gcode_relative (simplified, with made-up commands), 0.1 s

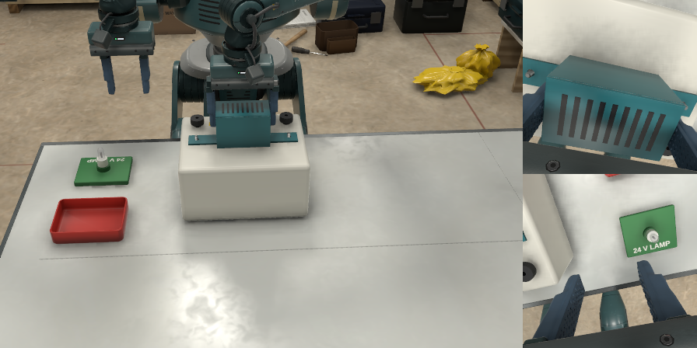R 412 -216 217, 0 0 -100, -1 -100 0, 53. L 467 -4 172, 1 0 -100, -1 -100 0, 100. Base. Camera 1488 -36 790, -81 5 -59, 6 100 0

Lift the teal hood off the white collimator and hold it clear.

T2 G91 G1 X0.0 Y0.0 Z7.1 A0.0 B0.0 C0.0 S93.8
